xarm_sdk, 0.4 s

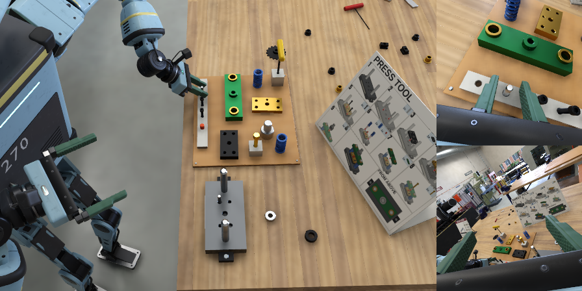R 410 -86 455, 56 83 -9, 77 -55 -33, 110. L 327 494 38, 62 37 -69, 51 -86 0, 34. Base. Camera 771 -382 1102, -24 52 -82, 93 38 -3
right.set_servo_cartesian([409.8, -86.3, 454.6, -106.1, -70.2, -18.7])
right.set_gripper_position(850)
left.set_servo_cartesian([327.0, 494.2, 37.7, 179.8, -46.3, 30.9])
left.set_gripper_position(265)
base.move(0.0, 0.0, 0.0)

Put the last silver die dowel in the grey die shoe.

right.set_servo_cartesian([409.9, -86.4, 454.4, -106.0, -70.2, -18.8])
left.set_servo_cartesian([326.8, 494.3, 37.6, 179.9, -46.2, 30.9])
left.set_gripper_position(2)
base.move(-0.1, 0.2, 0.0)
